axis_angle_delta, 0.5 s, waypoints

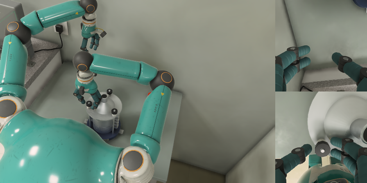R 310 59 202, 2 -4 -100, 6 -100 4, 32, tips 0 -25 145, 12 24 147, -12 24 147. L 561 186 264, 0 0 -100, -100 9 0, 37, tips 0 28 146, 12 -27 146, -12 -26 146. Base. Camera -238 -270 999, 65 15 -74, 35 -93 12

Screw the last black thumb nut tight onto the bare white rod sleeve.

right position: -0.1 -0.1 0.1; rotation: 0.10 -0.12 -0.99 3.4; gripper: 2.5; thumb: 0.0 0.4 -0.1; index: 0.0 -0.4 -0.1; middle: 0.0 -0.4 -0.1
left position: 0.0 0.0 0.0; gripper: 3.7; thumb: 0.0 0.0 0.0; index: 0.0 0.0 0.0; middle: 0.0 0.0 0.0
